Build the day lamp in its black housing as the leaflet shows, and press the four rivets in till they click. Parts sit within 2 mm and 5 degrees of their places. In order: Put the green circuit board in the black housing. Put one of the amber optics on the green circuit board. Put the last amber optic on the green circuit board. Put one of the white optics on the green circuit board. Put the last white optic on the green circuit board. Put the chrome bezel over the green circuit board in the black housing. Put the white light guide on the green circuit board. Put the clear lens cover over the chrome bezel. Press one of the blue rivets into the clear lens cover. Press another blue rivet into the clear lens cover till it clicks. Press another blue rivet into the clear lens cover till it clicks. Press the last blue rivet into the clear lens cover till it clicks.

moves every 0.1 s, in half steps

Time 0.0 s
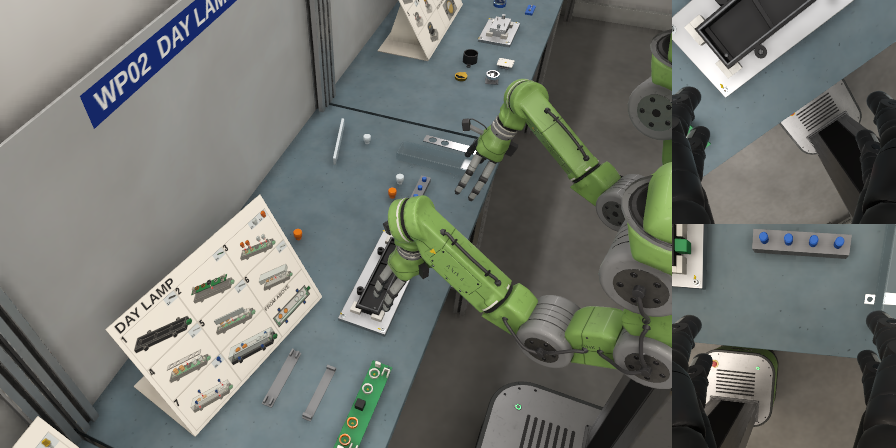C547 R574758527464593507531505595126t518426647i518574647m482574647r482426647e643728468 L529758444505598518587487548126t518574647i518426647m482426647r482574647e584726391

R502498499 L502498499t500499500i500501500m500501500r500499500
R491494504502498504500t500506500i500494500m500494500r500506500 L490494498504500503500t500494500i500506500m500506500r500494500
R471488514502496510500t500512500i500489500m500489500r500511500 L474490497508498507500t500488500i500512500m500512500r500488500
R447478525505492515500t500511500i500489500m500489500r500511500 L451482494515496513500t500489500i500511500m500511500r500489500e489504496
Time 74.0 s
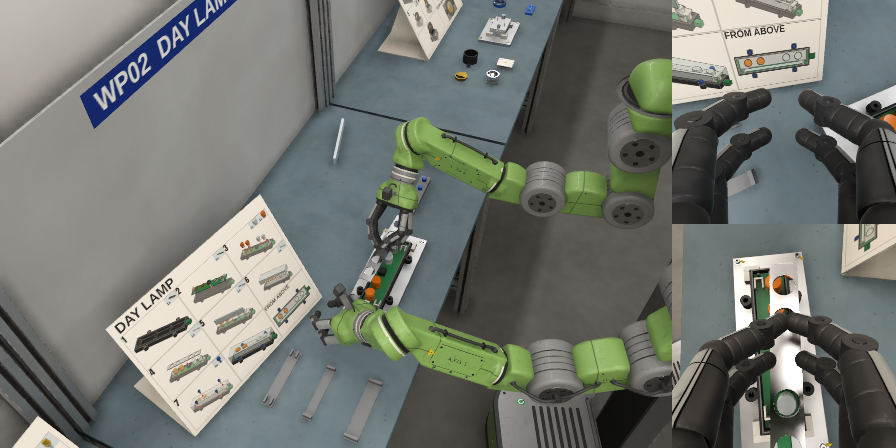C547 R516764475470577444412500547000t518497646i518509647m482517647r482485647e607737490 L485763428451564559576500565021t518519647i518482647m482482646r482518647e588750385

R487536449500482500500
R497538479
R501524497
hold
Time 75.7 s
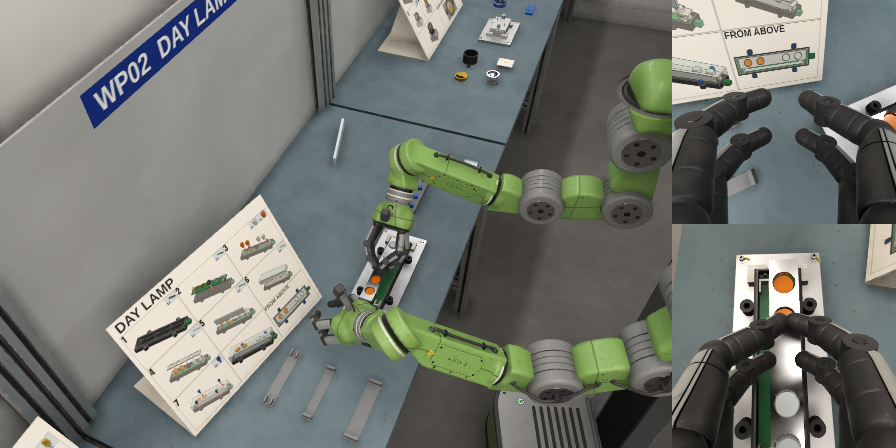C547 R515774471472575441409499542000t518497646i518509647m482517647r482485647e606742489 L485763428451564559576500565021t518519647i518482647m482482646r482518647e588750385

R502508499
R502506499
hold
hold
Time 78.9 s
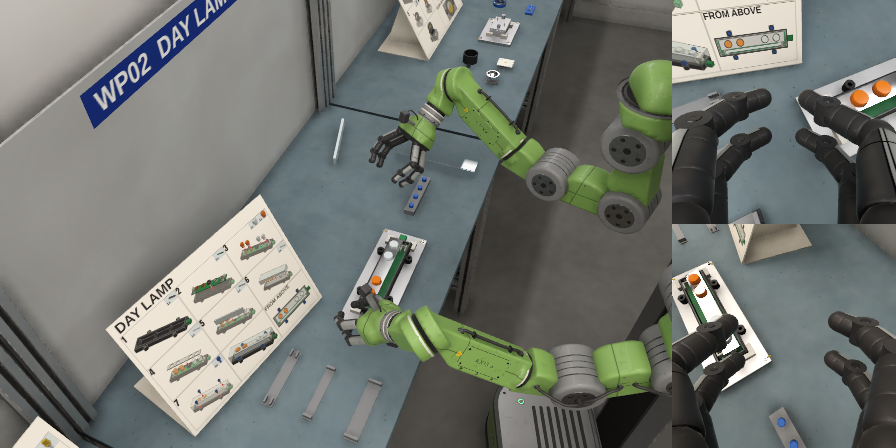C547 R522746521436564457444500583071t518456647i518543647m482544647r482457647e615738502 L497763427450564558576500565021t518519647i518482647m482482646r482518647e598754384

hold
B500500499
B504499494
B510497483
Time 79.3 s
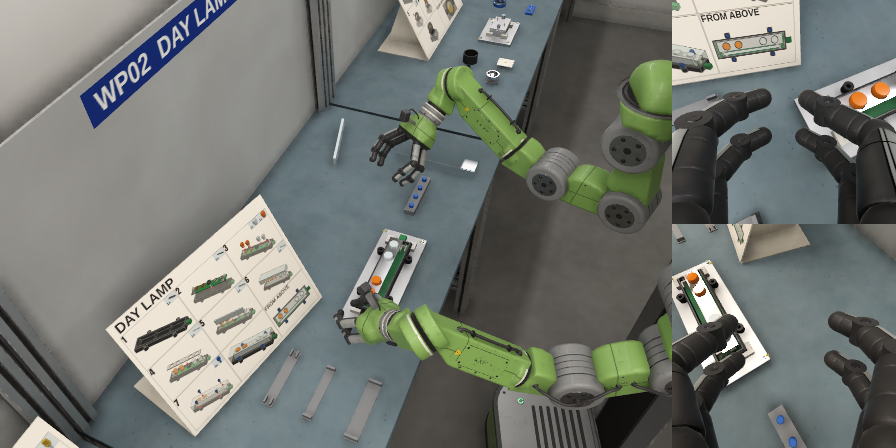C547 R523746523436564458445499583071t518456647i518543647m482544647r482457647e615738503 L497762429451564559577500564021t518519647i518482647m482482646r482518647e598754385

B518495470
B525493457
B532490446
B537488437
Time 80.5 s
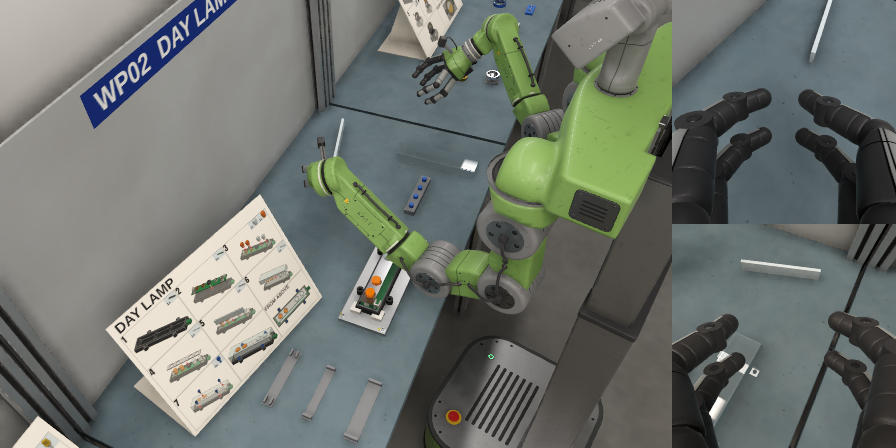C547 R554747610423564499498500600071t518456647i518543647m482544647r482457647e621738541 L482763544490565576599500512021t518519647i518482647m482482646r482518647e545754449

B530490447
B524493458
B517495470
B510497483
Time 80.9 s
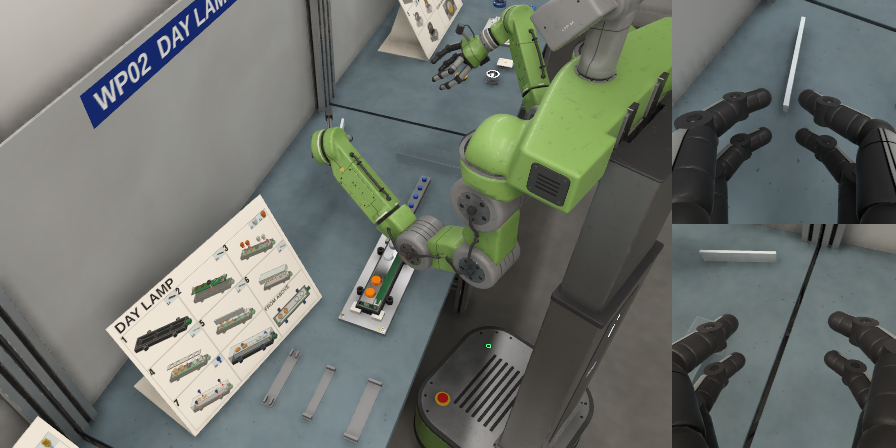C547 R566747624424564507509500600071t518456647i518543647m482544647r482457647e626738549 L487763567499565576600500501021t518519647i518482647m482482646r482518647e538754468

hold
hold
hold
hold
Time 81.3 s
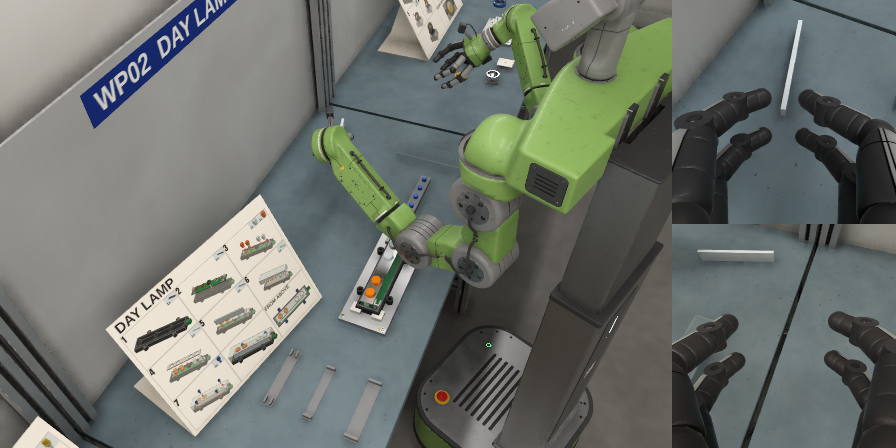C547 R567746624424564508510499600071t518456647i518543647m482544647r482457647e626738549 L488762567499564577600500501021t518519647i518482647m482482646r482518647e538754469

hold
hold
hold
hold
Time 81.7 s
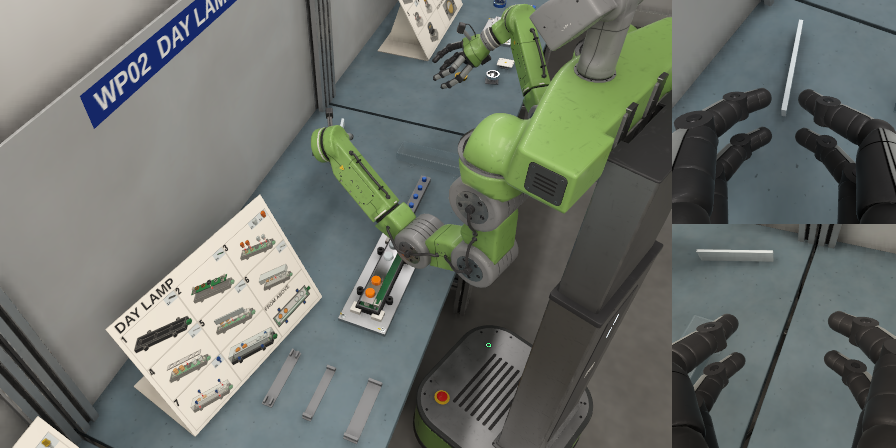C547 R567747624424564508510500600071t518456647i518543647m482544647r482457647e626738550 L487763567499565576600500501021t518519647i518482647m482482646r482518647e538754469

hold
L503500516502502499500e497486508
L505504540502506499500e492482521
Re500496500 L506508565503508501500e481484540
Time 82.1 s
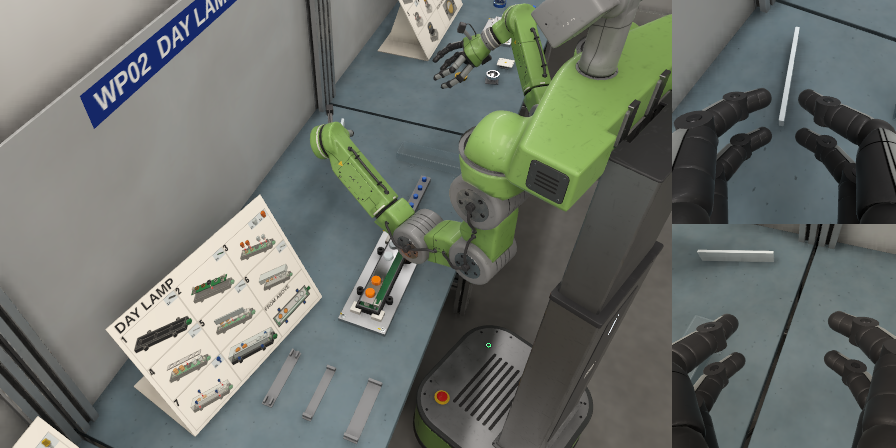C547 R567747624424564508510500600071t518456647i518543647m482544647r482457647e626737549 L488763572502564577600500498021t518519647i518482647m482482646r482518647e537752471

L508512583504510500500
L509510595504512500500
L511512599504512500500
L512522596506512499500
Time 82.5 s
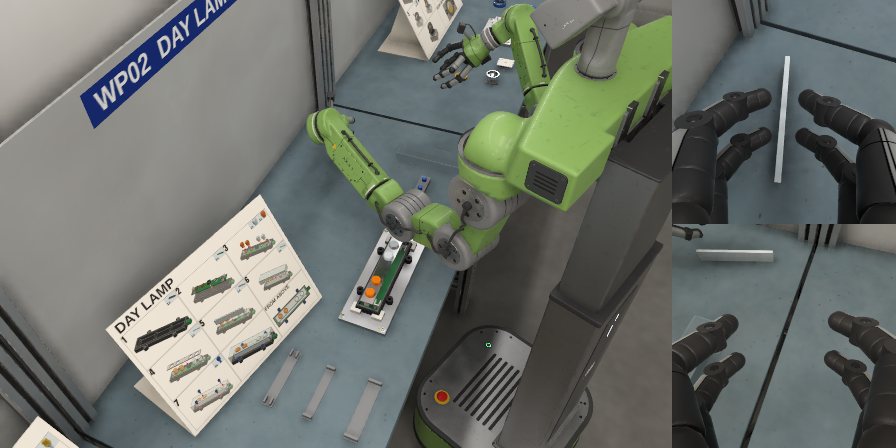C547 R567747624424564508510500600071t518456647i518543647m482544647r482457647e626737549 L490766590508562578600500491021t518519647i518482647m482482646r482518647e532747483

L510530583506510499500
L506538555504506500500
L503538525
L501524506501500502500
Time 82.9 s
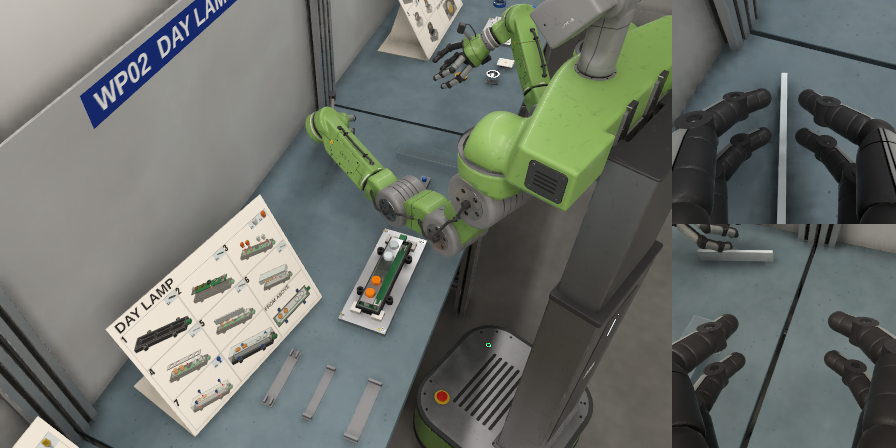C547 R567747624424564508510500600071t518456647i518543647m482544647r482457647e626737549 L491774604512560579599499485021t518519647i518482647m482482646r482518647e529744491

L501508497501500502500
hold
hold
hold
hold
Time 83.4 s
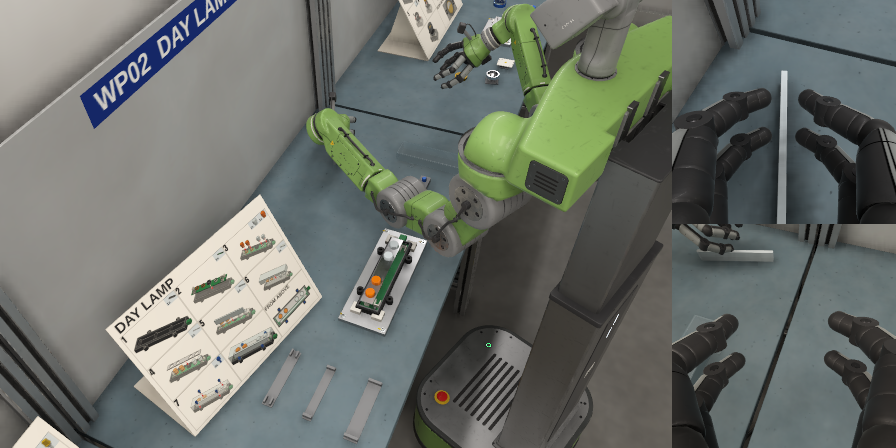C547 R567747624424564508510500600071t518456647i518543647m482544647r482457647e626737549 L491774603512560579599500485021t518519647i518482647m482482646r482518647e529745491

L500512500
L500524500
L501528497
L500522496t500497500i500503500m500502500r500497500
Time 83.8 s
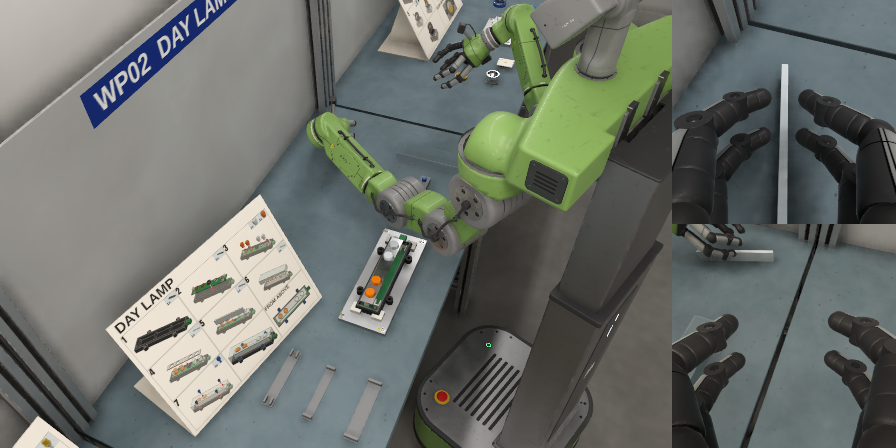C547 R567747624424564508510500600071t518456647i518543647m482544647r482457647e626737549 L491778604512560579599500485021t518519647i518482647m482482646r482518647e529745492

L500514496t500495500i500505500m500505500r500495500
L499506498t500495500i500505500r500495500
Lt500495500i500506500m500505500r500495500
Lt500495500i500506500m500505500r500495500
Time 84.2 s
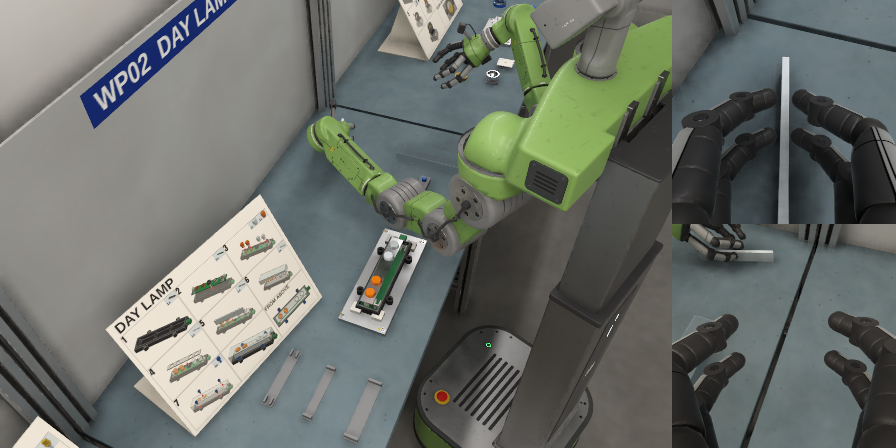C547 R567747624424564508510500600071t518456647i518543647m482544647r482457647e626737549 L491781604512560579599500485010t518513647i518487647m482487647r482513647e529746491

Lt500495500i500506500m500505500r500495500
Lt500495500i500506500m500505500r500495500
Lt500495500i500505500m500500499r500499500
Lt500499499i500503498m500504498r500495498
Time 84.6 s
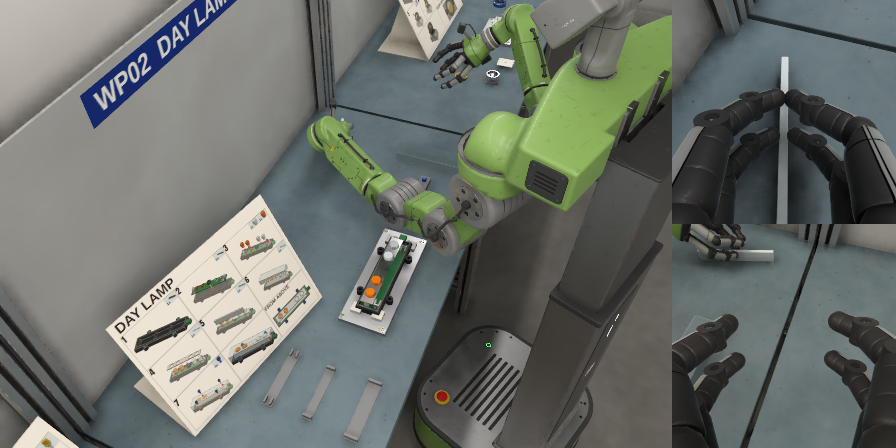C547 R567747624424564508510500600071t518456647i518543647m482544647r482457647e626737549 L491781604512560579599500485000t518507647i518493647m482489647r482511648e529746491

Lt500495497i500509495m500511495r500489495
Lt500490494i500516491m500518492r500482491
L501498497t500488494i500518490m500521490r500480490
L501496497r500480490
L501482497
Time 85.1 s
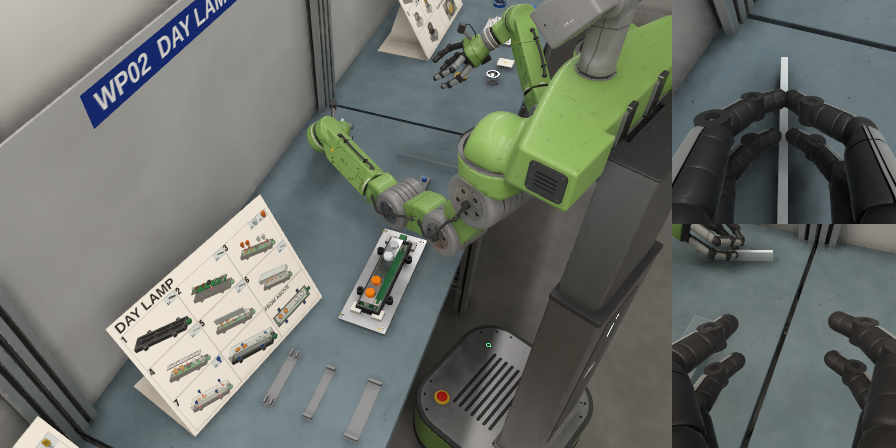C547 R567747624424564508510500600071t518456647i518543647m482544647r482457647e626737549 L491781604512560579599500485000t518506646i518495645m482491646r482509646e529746491

L502462495
L507436490500502500500
L515420484500508500500
L536422468500516500500
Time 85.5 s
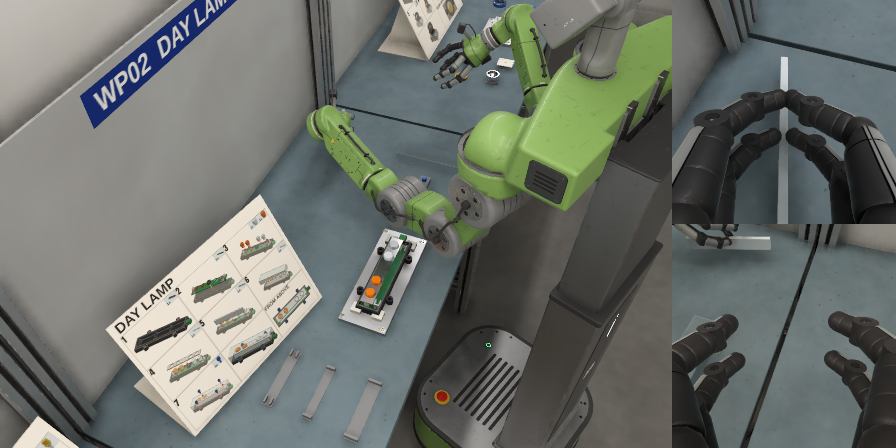C547 R567747624424564508510500600071t518456647i518543647m482544647r482457647e626737549 L492770602513560579599500483000t518506646i518495645m482491646r482509646e529744491

L555438448500524500500
L569460435499530498500
L576474431499534498500
L578484430499536498500
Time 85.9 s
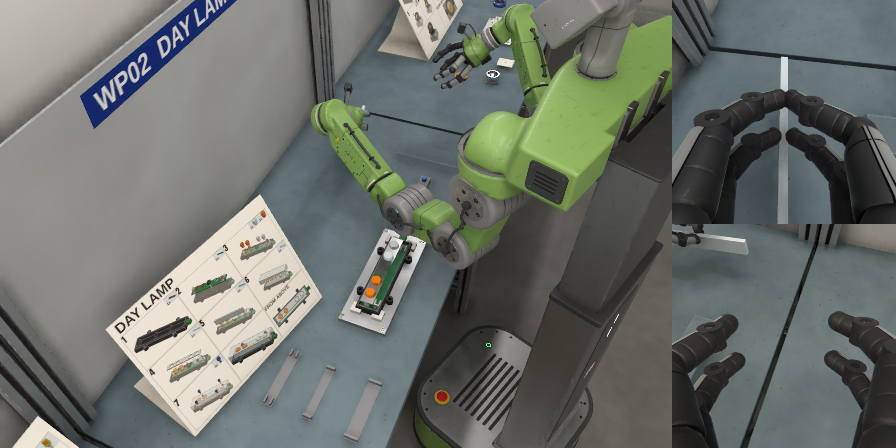C547 R567747624424564508510500600071t518456647i518543647m482544647r482457647e626737549 L504761592525560576595500468000t518506646i518495645m482491646r482509646e533745484

L578488430499536498500
L578490430499534498500
L572490433499534498500
L560492445499528498500
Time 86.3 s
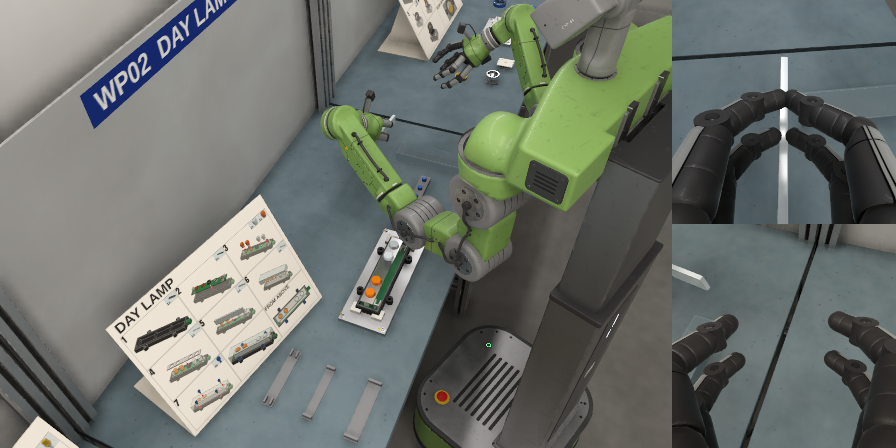C547 R567747624424564508510500600071t518456647i518543647m482544647r482457647e626737549 L522758577544560567583500445000t518506646i518495645m482491646r482509646e538748477

L545494459499522498500
L525496477
L508498489
hold
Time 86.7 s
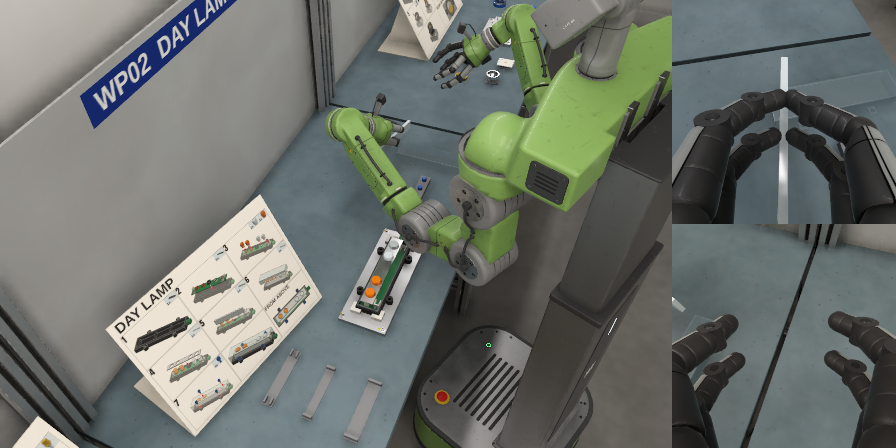C547 R567747624424564508510500600071t518456647i518543647m482544647r482457647e626737549 L528757571550560562578500438000t518506646i518495645m482491646r482509646e540748475

L501500497500502500500
hold
hold
L501498497 B495505506
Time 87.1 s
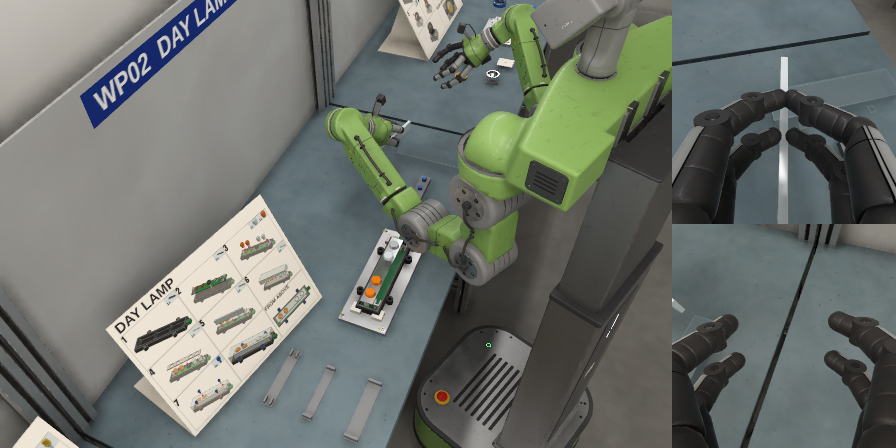C547 R567747624424564508510500600071t518456647i518543647m482544647r482457647e626737549 L528757571550560562578500437000t518506646i518495645m482491646r482509646e540748475

B485512516
B474521528
B465528538
B457535546
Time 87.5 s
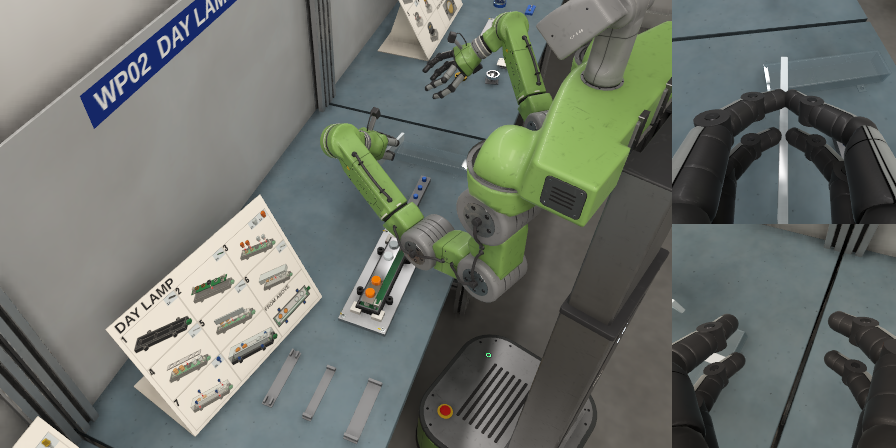C547 R557747609423564502502500600071t518456647i518543647m482544647r482457647e622737538 L522758554546561565582499443000t518506646i518495645m482491646r482509646e541748458

B451538551
B449540554
B449539554
B452537552
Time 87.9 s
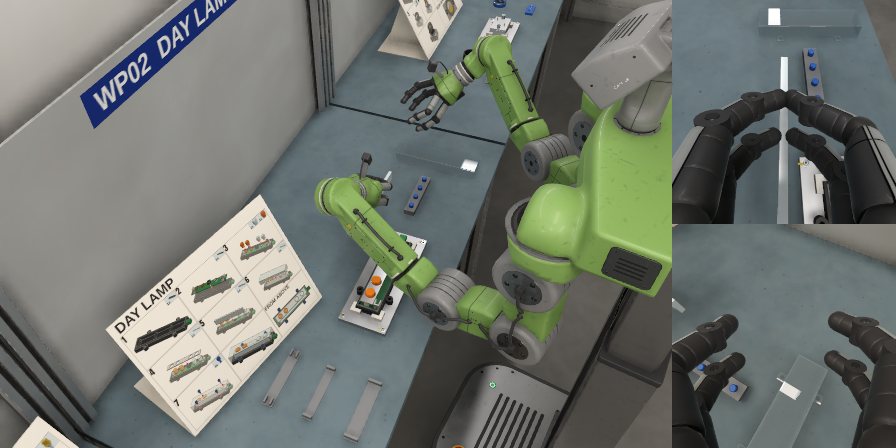C547 R540746572424564491487499599071t518456647i518543647m482544647r482457647e615737513 L514757512536560572590500456000t518506646i518495645m482491646r482509646e547748421

B457533546
B466528538
L502500504500500500500 B475520527
B486512516
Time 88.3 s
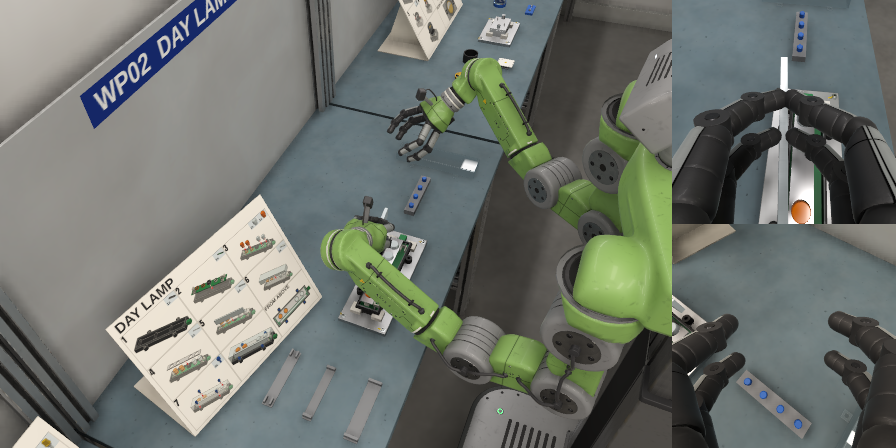C547 R531746543426564482476499597071t518456647i518543647m482544647r482457647e612737494 L513756481527560576594500466000t518506646i518495645m482491646r482509646e555748396

hold
hold
hold
hold
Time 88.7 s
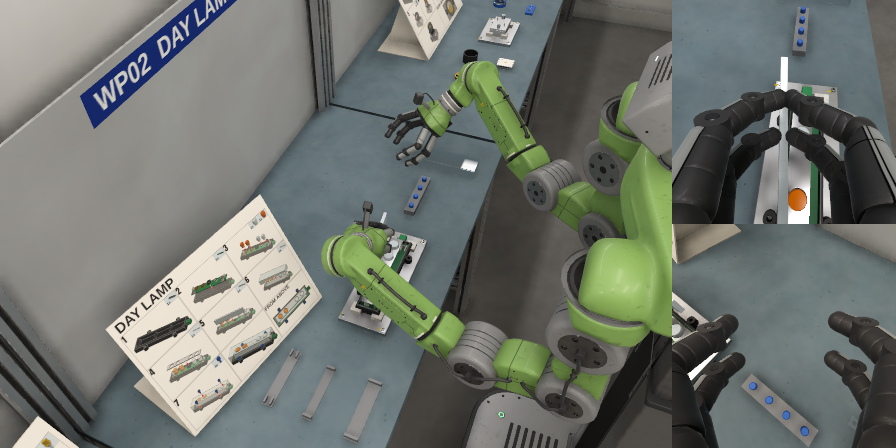C547 R530747543426564481475500597071t518456647i518543647m482544647r482457647e612737493 L512757480527560575594500467000t518506646i518495645m482491646r482509646e556748393

hold
hold
hold
hold
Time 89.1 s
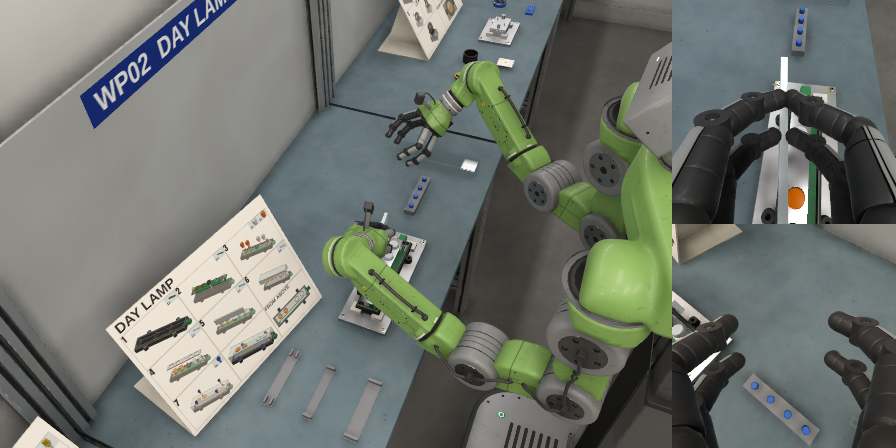C547 R531746542426564481475499597071t518456647i518543647m482544647r482457647e612737492 L513757479526560576594500467000t518506646i518495645m482491646r482509646e556748393

hold
L512502492502502508500
L524506480505506515500
L537512470507508523500
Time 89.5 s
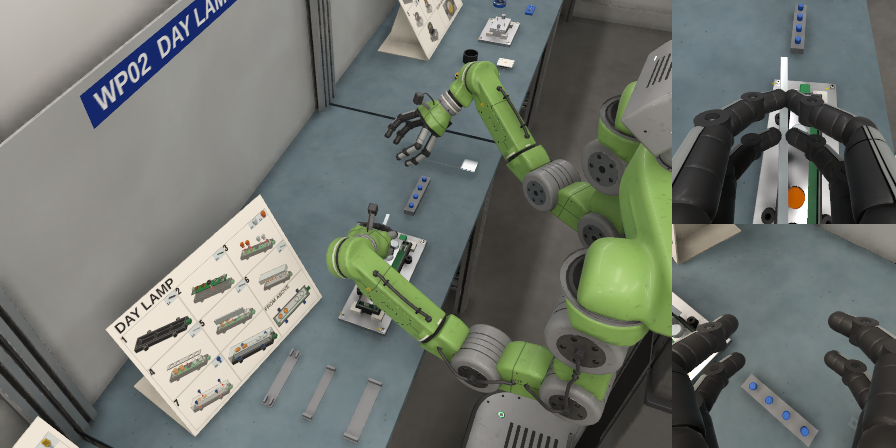C547 R530747543426564481475500597071t518456647i518543647m482544647r482457647e612737492 L514758478525560576594505465000t518506646i518495645m482491646r482509646e559749391

L544520466508510527500
L545538468506510528500
L539554471506510526500
L524554480505506515500
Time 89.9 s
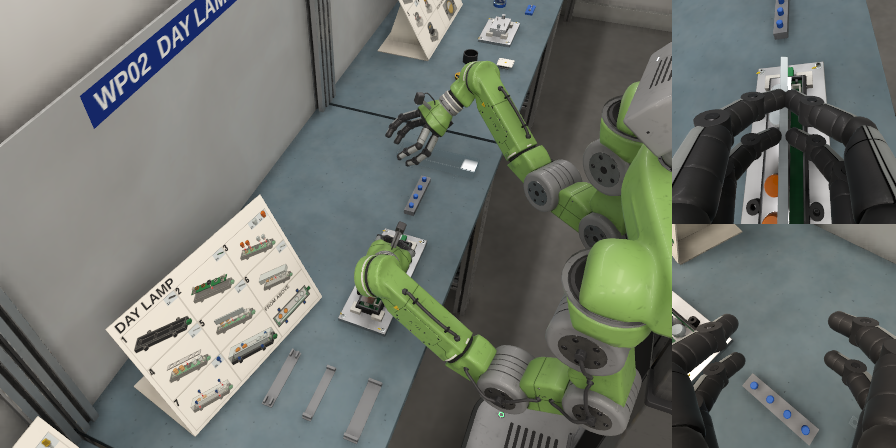C547 R531746542426564481475500597071t518456647i518543647m482544647r482457647e612737492 L523765472517561577588525460000t518506646i518495645m482491646r482509646e571757384

L509544491503504505500
L501524497
L501508497
hold
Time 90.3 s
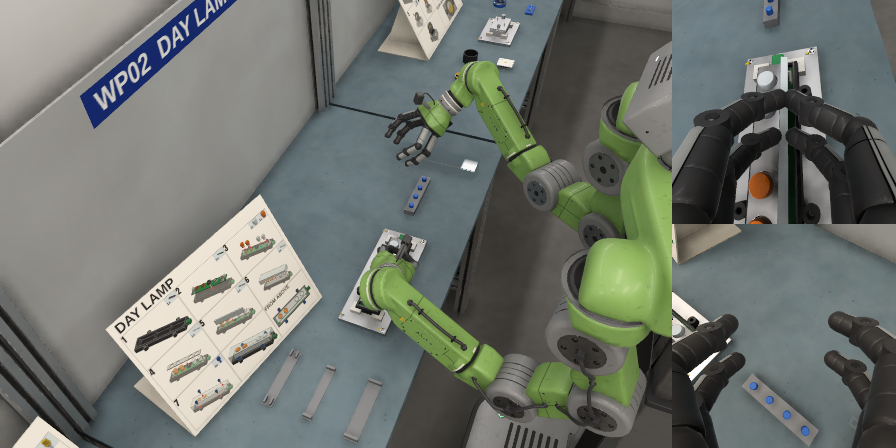C547 R530747542426564481475500597071t518456647i518543647m482544647r482457647e612737492 L524771471517561578587528459000t518506646i518495645m482491646r482509646e573759382

hold
hold
hold
hold
L499500498
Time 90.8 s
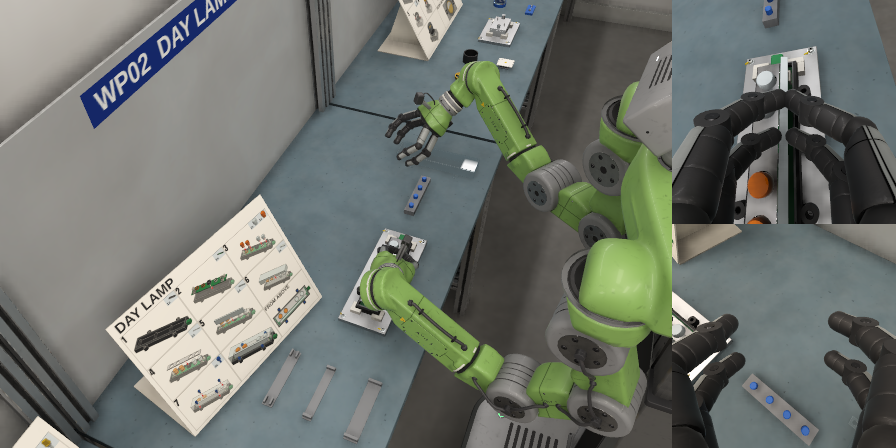C547 R531747542426564481475500597071t518456647i518543647m482544647r482457647e612737492 L524771471517561578587528459000t518506646i518495645m482491646r482509646e573759382

L499502498501498502500
L499504498
L502504499
L502504499
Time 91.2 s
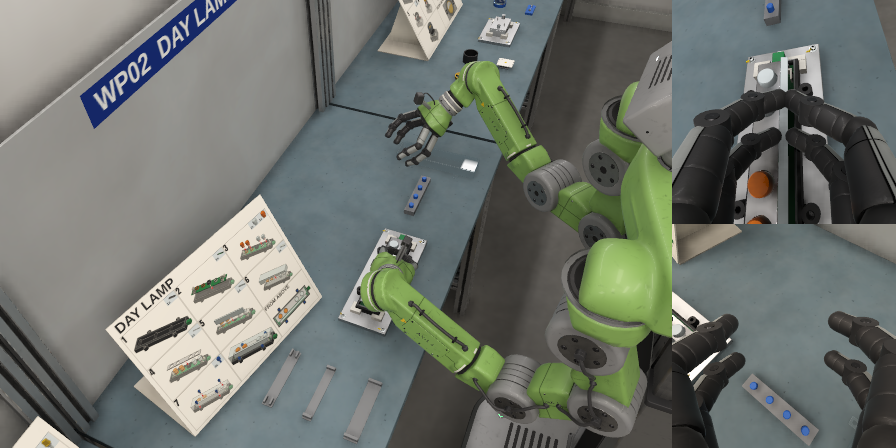C547 R531747542426564481475500597071t518456647i518543647m482544647r482457647e612737492 L524772471516561578587528460000t518506646i518495645m482491646r482509646e574759382

hold
L502500499500502500500
L500500500
L500500500504502498500
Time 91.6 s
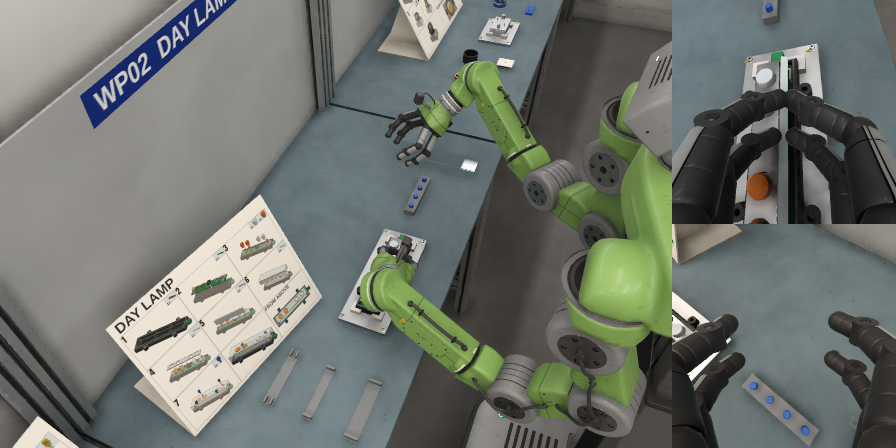C547 R531747542426564481475500597071t518456647i518543647m482544647r482457647e612737492 L524773472517561578587528459000t518506646i518495645m482491646r482509646e574760382

L501504497505500497500
L502504495505500497500
L504502494
L503500496498500496500
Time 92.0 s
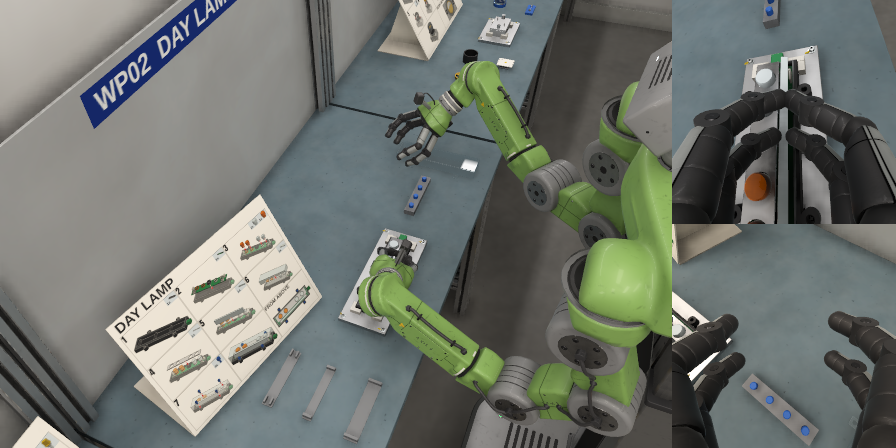C547 R531747542426564481475500597071t518456647i518543647m482544647r482457647e612737492 L524773471518558580587528460000t518506646i518495645m482491646r482509646e574760381

L497500499494500487500
L493500503491500480500
L488500503489500476500
L490500502490500478500
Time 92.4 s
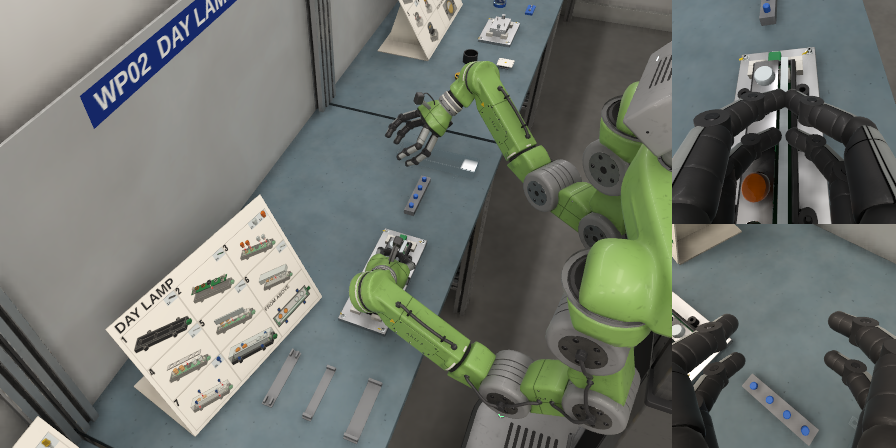C547 R531747542426564481475500597071t518456647i518543647m482544647r482457647e612737492 L523774472525560576590515458000t518506646i518495645m482491646r482509646e569758384

L494502501492500484500
L497502499495500489500
hold
hold
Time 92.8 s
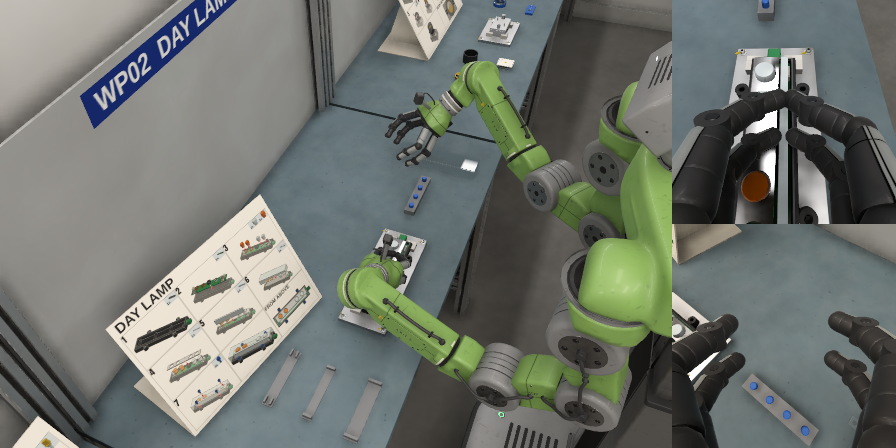C547 R531747542426564481475500597071t518456647i518543647m482544647r482457647e612737492 L522774472531560574591505458000t518506646i518495645m482491646r482509646e566756386

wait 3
Lt500494496i500510494m500513493r500486493
Lt500504500i500498499m500501498r500498498
Lt500510501i500489501m500493500r500507500
Lt500510502i500488502m500493501r500508501
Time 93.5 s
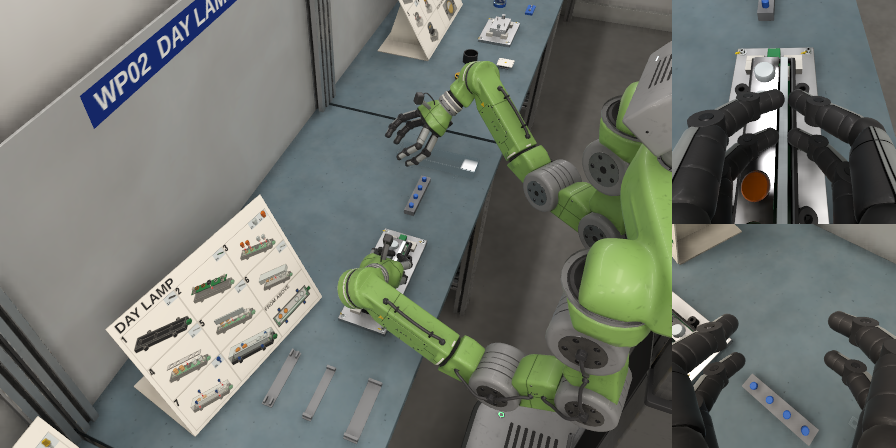C547 R531747542426564481475500597071t518456647i518543647m482544647r482457647e612737492 L522774472531560574591505458008t518513646i518490646m482487646r482513646e566756386

Lm500493501r500508501
Lt500502500m500497500r500503500
Lm500499500
L501496497
L501478497
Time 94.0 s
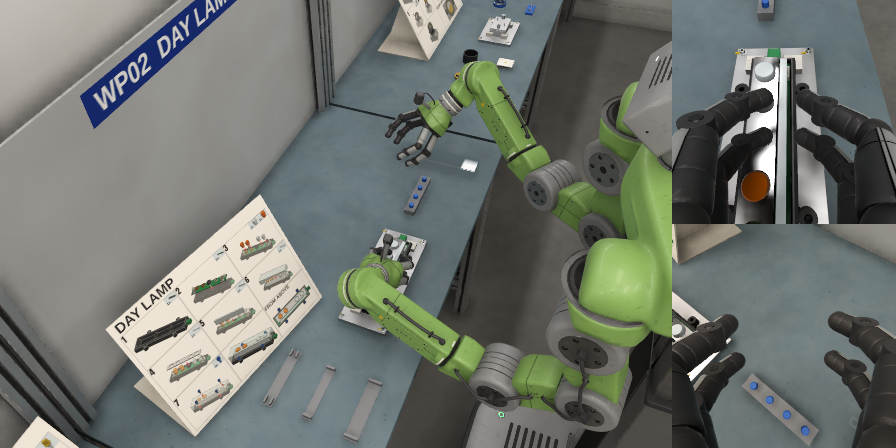C547 R531747542426564481475500597071t518456647i518543647m482544647r482457647e612737492 L522774472531560574591505458018t518517646i518483647m482483646r482517646e566756386

L497458495500498500500t500503500i500497500m500497500r500503500
L482442480500492500500t500509500i500492500m500492500r500508500
L463438460499484498500t500514500i500487500m500487500r500513500
L443454439499478498500t500516500i500483500m500484500r500517500
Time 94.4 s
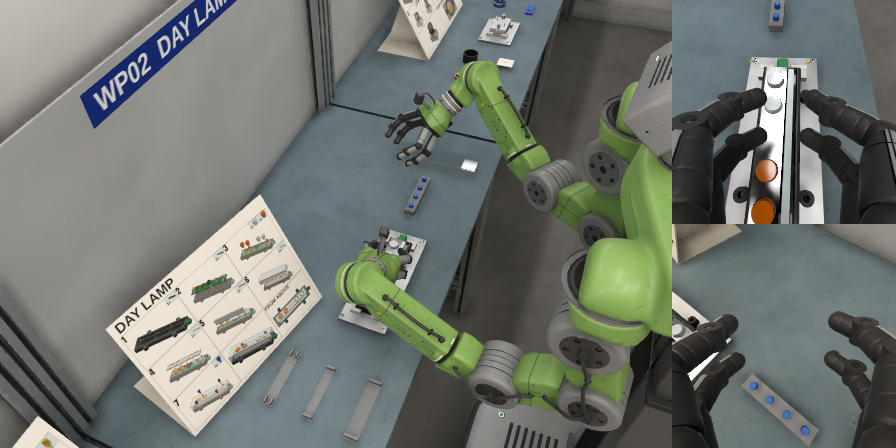C547 R531747542426564481475500597071t518456647i518543647m482544647r482457647e612737492 L518764468527560575593505463034t518525647i518476647m482476647r482524647e564752386

L429478425497472499500t500513500i500486500m500486500r500514500
L424496418496470497500
L422500417496468497500t500503500e487504477
L422502417497468499500
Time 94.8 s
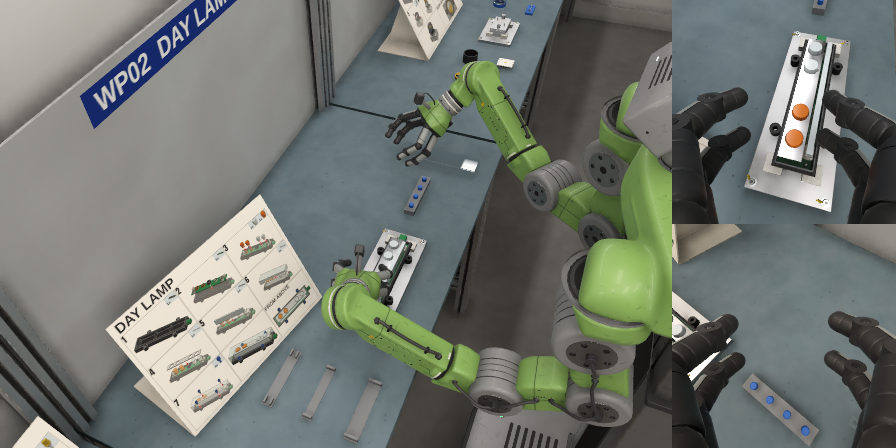C547 R531747542426564481475500597071t518456647i518543647m482544647r482457647e612737493 L502761452512562578599503483059t518538647i518463647m482462646r482537647e563751381

L422502419497468499500
L422502419497468499500
L422502419497468499500
L422502419497470499500
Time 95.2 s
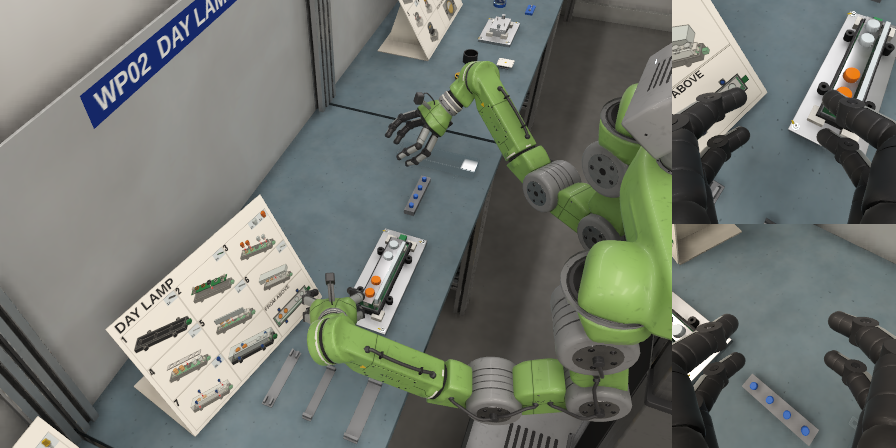C547 R531747542426564481475500597071t518456647i518543647m482544647r482457647e612737493 L485762436495563578600501506060t518538647i518462647m482462646r482538646e559751377

L426502422497470499500
L439504436497474499500
L456502452497480499500
L475498474
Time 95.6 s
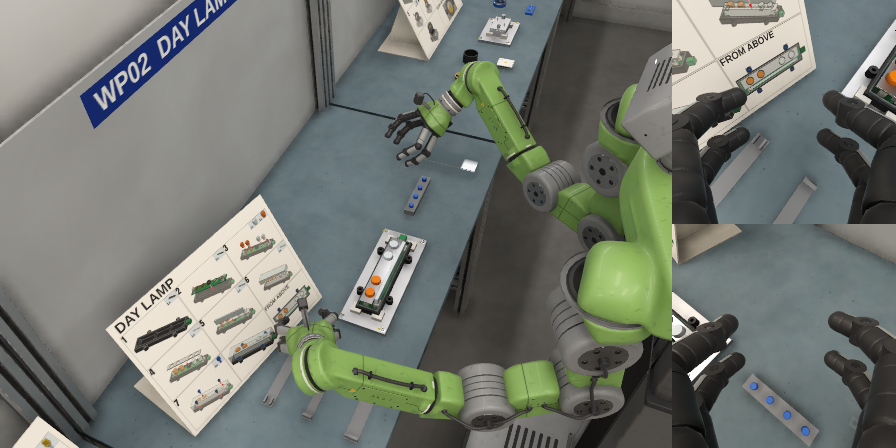C547 R530747542426564481475500597071t518456647i518543647m482544647r482457647e612737493 L472763422482564575597500523060t518538647i518462647m482462646r482538646e555750373

hold
L502500499498498501500
hold
hold
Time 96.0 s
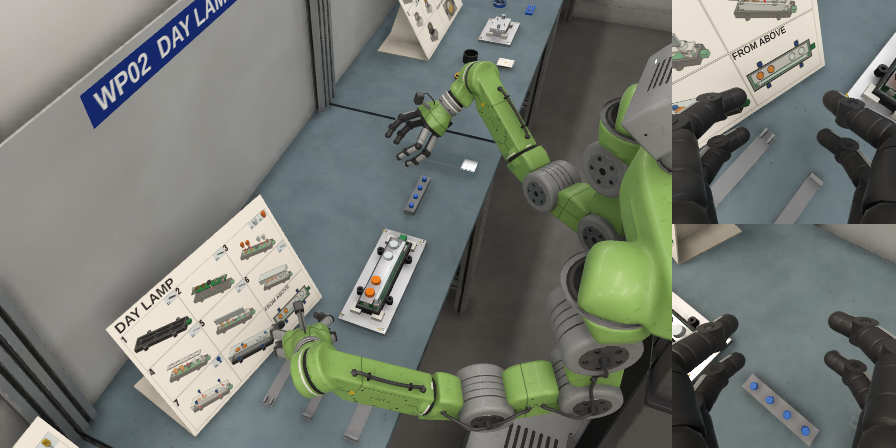C547 R531747542426564481475500597071t518456647i518543647m482544647r482457647e612737493 L470763421481565574597500525060t518538647i518462647m482462646r482538646e555750373

Re501494497 L502498499e498502501
R502490499e501488497 L501490497e498496501
R502476499e500478500 L501478497e498484501
R502462499e499470503 L502462499e496470500
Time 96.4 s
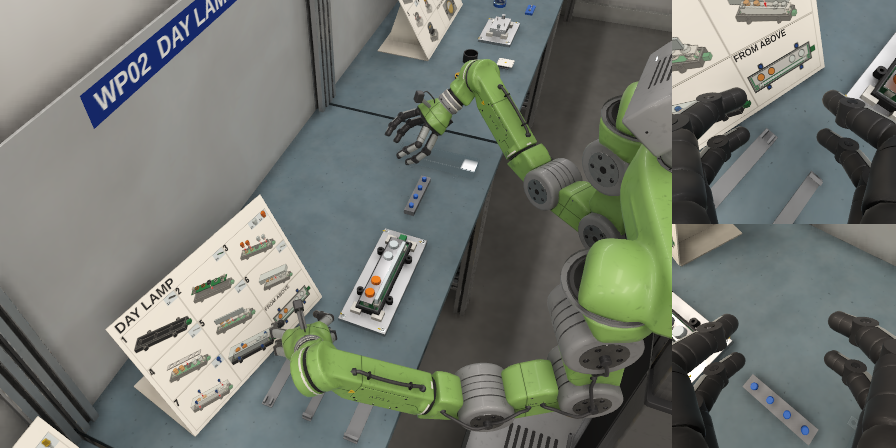C547 R531744542426564481475499597071t518456647i518543647m482544647r482457647e612735492 L470761421481564574597500525060t518538647i518462647m482462646r482538646e554748373

R504458498e498466501 L502458499e496466502
R504464498e499468503 L502462499e498466501
R501468497e498470501 L502468499e498468501
R501468497e498468501 L502468499e498470501
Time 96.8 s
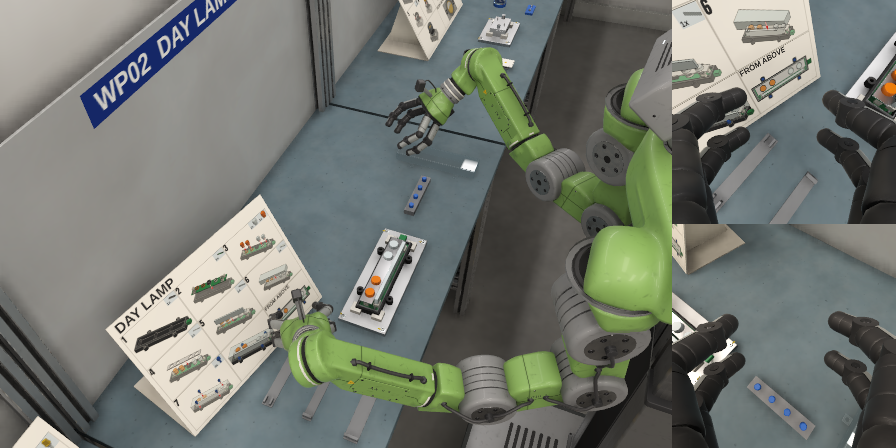C547 R531737542426564481475500597071t518456647i518543647m482544647r482457647e612728493 L470753421481565574597500525060t518538647i518462647m482462646r482538646e554741373

R502468499e498470501 L502470499e498470501
R502472499e498472501 L502472499e500470500
R502468499e498470501 L502468499e498470501
R502468499e498470501 L502468499e498470501
